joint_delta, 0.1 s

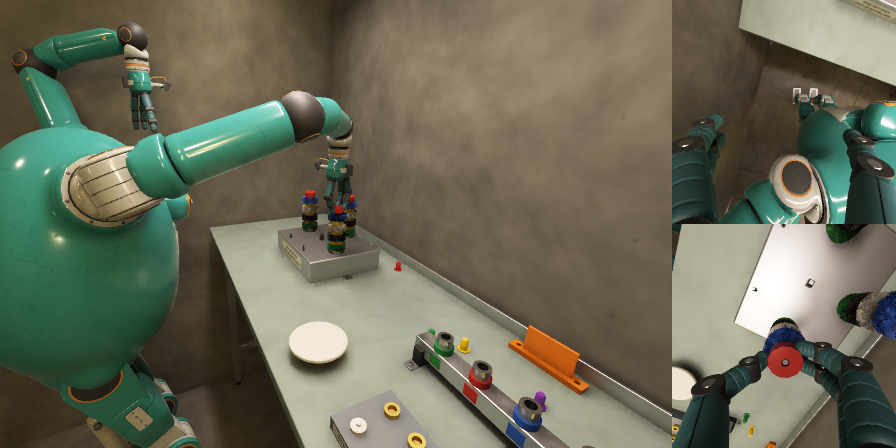R joints 114 48 -101 67 118 -82 21, 567 -173 215, 0 1 -100, 96 28 1, 27, tips 0 -23 145, 12 20 146, -12 23 146. L joints 35 137 20 119 -25 101 -45, 189 266 428, 0 0 -100, 0 -100 0, 126, tips 0 75 145, 12 -74 147, -12 -74 147. Torso joints 484. Base. Camera -78 -863 489, 65 69 -33, 74 -67 3

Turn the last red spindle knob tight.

R522498460497527516764485t500519493i500488496m500483495 L502501501499501501501500 T499 B500500500
